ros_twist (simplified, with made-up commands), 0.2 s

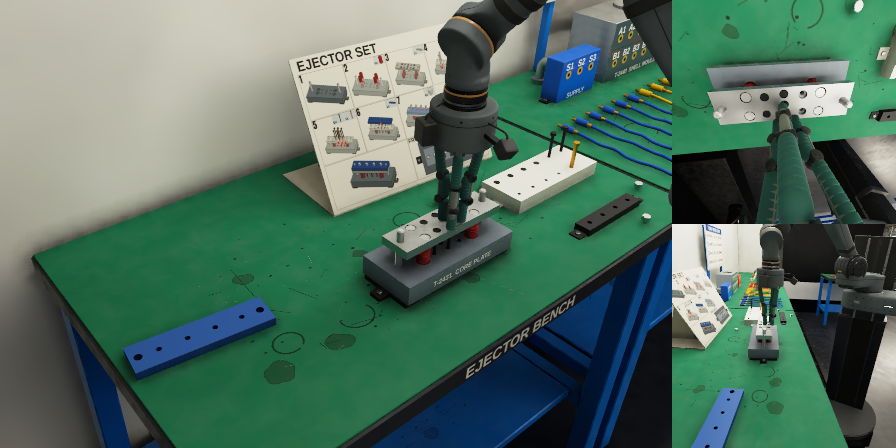R 454 -312 110, -1 1 -100, -35 -94 0, 19. Base. Camera 790 575 722, -13 -82 -56, -99 16 0

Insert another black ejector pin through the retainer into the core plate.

twist: {linear: {x: -0.032, y: -0.032, z: 0.063}, angular: {x: 0.00, y: 0.00, z: 0.00}}
gripper: {position: 0.019}
cmd_vel: {linear: {x: 0.000, y: 0.000}, angular: {z: 0.00}}
